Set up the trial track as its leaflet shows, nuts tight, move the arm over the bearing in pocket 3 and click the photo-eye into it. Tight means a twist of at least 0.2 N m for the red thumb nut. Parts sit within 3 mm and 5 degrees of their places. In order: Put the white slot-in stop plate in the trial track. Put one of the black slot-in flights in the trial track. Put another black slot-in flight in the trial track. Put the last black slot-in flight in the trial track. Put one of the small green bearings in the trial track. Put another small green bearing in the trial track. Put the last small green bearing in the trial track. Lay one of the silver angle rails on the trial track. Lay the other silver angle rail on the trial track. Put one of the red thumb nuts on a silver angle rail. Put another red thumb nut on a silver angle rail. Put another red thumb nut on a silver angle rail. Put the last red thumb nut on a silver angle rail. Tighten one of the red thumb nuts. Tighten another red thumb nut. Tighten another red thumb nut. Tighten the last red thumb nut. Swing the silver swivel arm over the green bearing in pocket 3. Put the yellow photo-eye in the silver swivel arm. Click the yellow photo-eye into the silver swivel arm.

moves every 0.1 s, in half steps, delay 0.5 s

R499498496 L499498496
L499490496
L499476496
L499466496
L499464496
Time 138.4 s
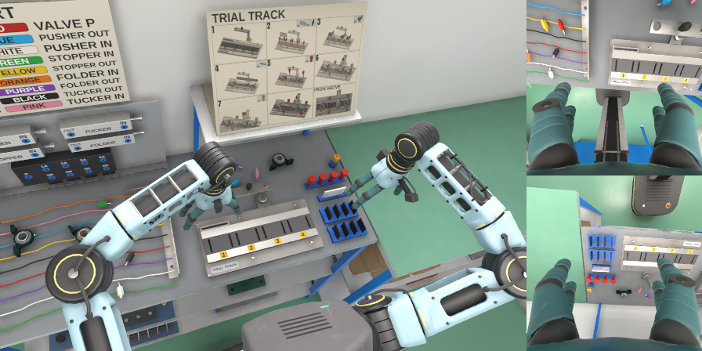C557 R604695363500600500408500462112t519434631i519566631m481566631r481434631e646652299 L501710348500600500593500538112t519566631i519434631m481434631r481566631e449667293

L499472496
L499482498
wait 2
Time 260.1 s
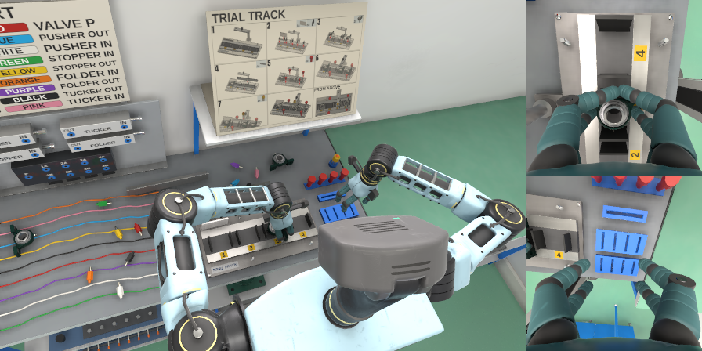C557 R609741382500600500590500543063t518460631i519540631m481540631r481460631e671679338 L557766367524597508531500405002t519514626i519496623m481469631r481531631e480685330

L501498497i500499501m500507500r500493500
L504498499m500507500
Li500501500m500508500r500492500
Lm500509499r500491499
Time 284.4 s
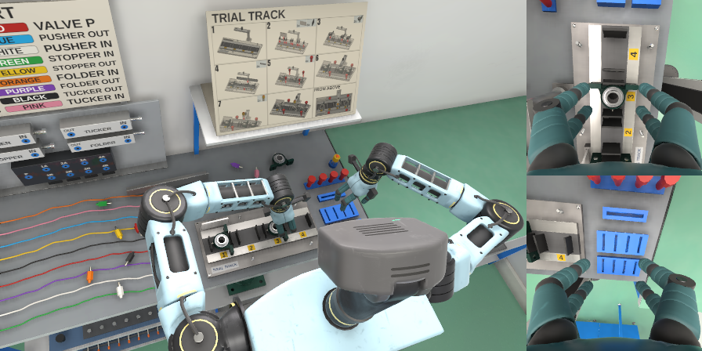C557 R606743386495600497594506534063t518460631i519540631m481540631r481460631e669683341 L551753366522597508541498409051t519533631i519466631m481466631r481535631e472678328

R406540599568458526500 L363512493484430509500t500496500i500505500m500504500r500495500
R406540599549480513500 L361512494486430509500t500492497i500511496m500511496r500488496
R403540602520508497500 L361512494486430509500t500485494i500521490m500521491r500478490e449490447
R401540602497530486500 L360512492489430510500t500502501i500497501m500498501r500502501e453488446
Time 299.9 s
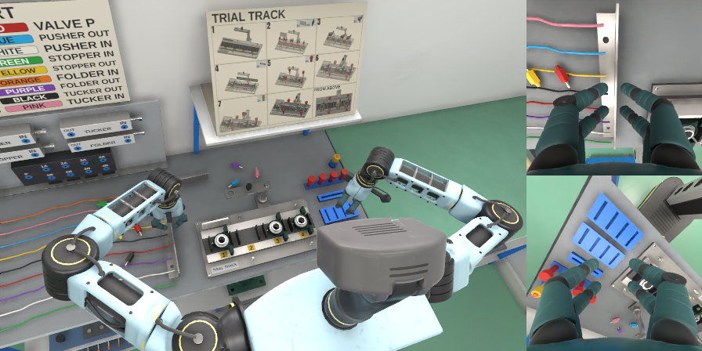C557 R608743382497600499428497430039t518472631i519527631m481528631r481472631e671681338 L470762363500600500596500528016t519516631i519484631m481484631r481516631e441677298

hold
hold
hold
hold
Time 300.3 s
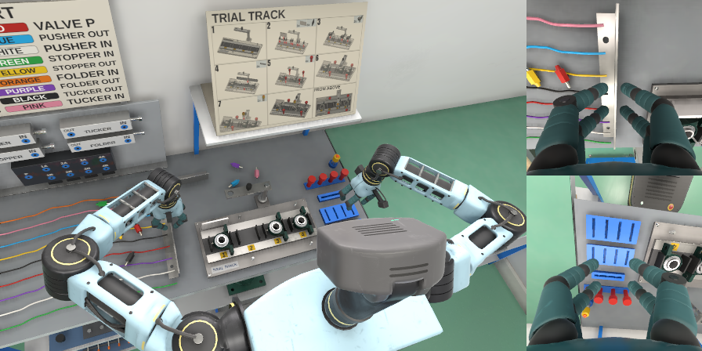C557 R611741383499600500407499464039t518472631i519527631m481528631r481472631e672679336 L470762363500600500596500528016t519516631i519484631m481484631r481516631e441677298

hold
L499498498
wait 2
L501510496
L503520495
L503522495
L501518497
L501518497
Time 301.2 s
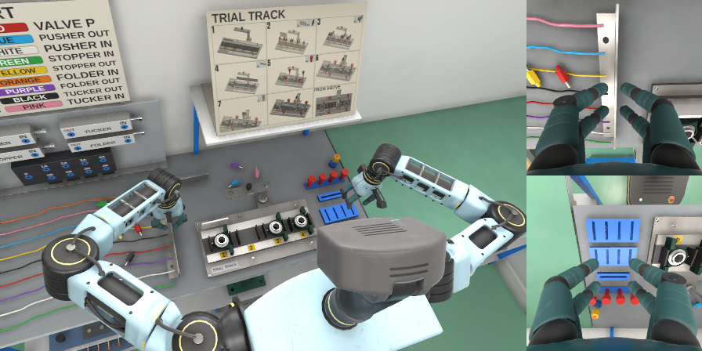C557 R612741383500600500405500468039t518472631i519527631m481528631r481472631e672679336 L470761363500600500596500528016t519516631i519484631m481484631r481516631e441677298

L501522497
L499524498
L499524498e508506512
L499518498
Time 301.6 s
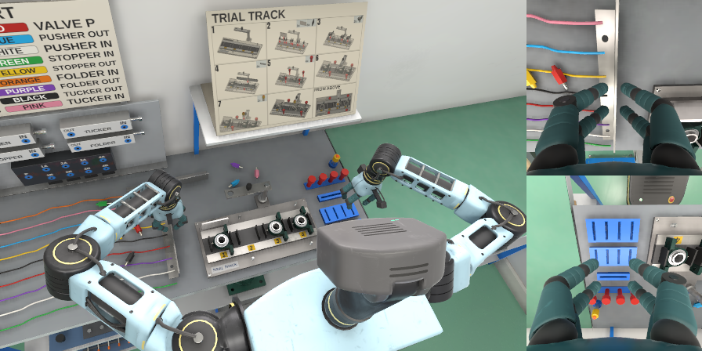C557 R612741383500600500405500468039t518472631i519527631m481528631r481472631e672679336 L470765363500600500596500528016t519516631i519484631m481484631r481516631e441678299

hold
hold
hold
hold
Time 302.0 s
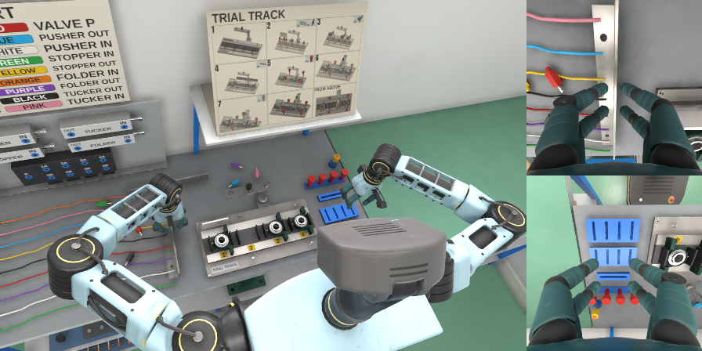C557 R612741383500600500405500468039t518472631i519527631m481528631r481472631e672679336 L470768363500600500596500528016t519516631i519484631m481484631r481516631e442679300

Lt500495500i500505500m500504500r500495500
hold
Lt500495500i500505500m500504500r500495500
Lt500495500i500505500m500504500r500495500
Lt500495500i500505500m500504500r500495500
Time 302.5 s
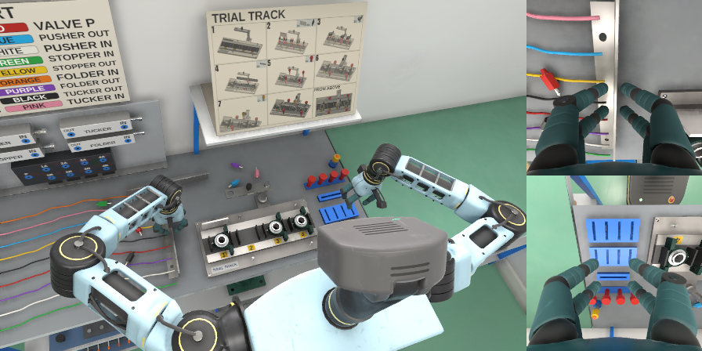C557 R612741383500600500405500468039t518472631i519527631m481528631r481472631e672678336 L470770363500600500596500528016t519516631i519484631m481484631r481516631e442679300

Lt499500500i500505500m500504501r500495500
Lt500501500i500501500m500504501r500499500
Lt500493497i500508496m500507497r500492496
Lt500482491i500524486m500522487r500476486
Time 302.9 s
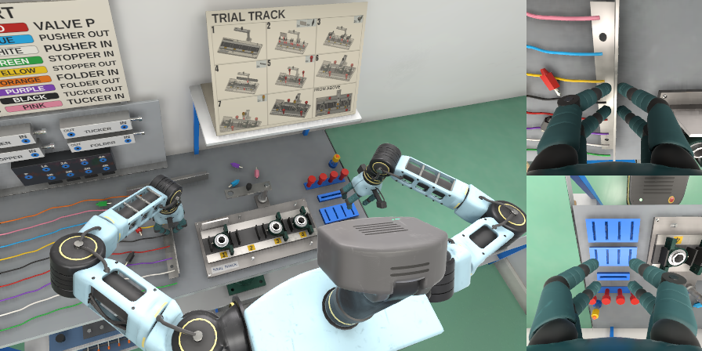C557 R612741383500600500405500468039t518472631i519527631m481528631r481472631e672678336 L471770363500600500596500528003t519510631i519490631m481489631r481510631e442679300

Lt500474484i500536473m500534474r500464473
L499488498t500473482i500539469m500537470r500461469
L501466497t500474483r500462470
L505436496500498500500
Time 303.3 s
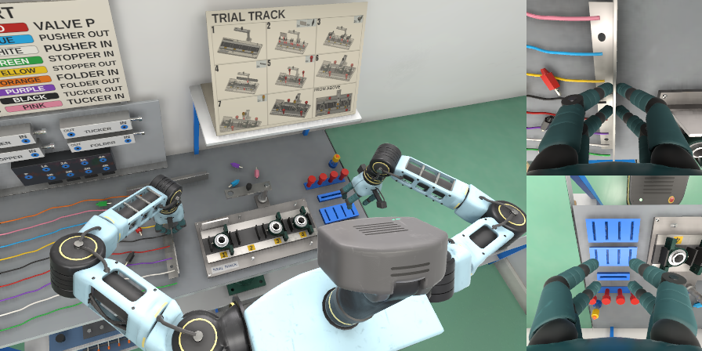C557 R612741383500600500405500468039t518472631i519527631m481528631r481472631e672678336 L470769363500600500596500528001t519509631i519492631m481492632r481509632e442679300

L513408496500494500500
L534394493500482500500
L566394489500464500500
L597412482498446501500
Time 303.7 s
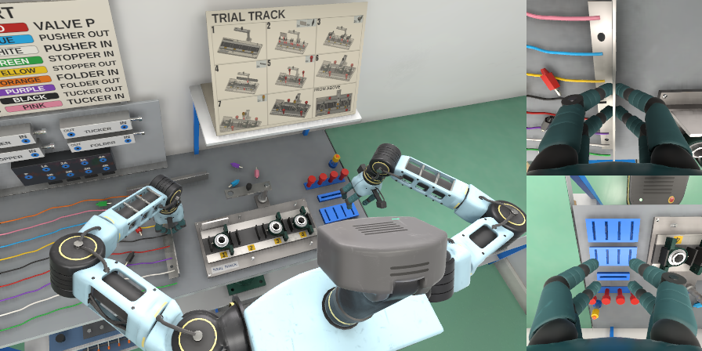C557 R612741383500600500405500468039t518472631i519527631m481528631r481472631e672678336 L470768363500600500596500528000t519506630i519493631m481493631r481507630e442679300

L624440480498430501500e525478544
L638466477498422501500e537488559
L646482477500418500500e548496568
L650490475499416498500e556500574
